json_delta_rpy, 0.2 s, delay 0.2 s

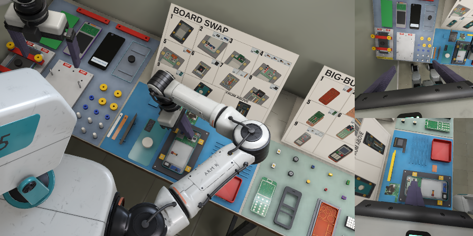R 416 -297 891, -9 -41 -91, -97 24 -1, 0. L 428 105 1168, 0 0 -100, 0 -100 0, 128. Base. Camera -85 -278 2031, 43 2 -90, 20 -98 7

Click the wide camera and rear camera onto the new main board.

{"right": {"position": {"x": 0.2, "y": 0.3, "z": -6.0}}}
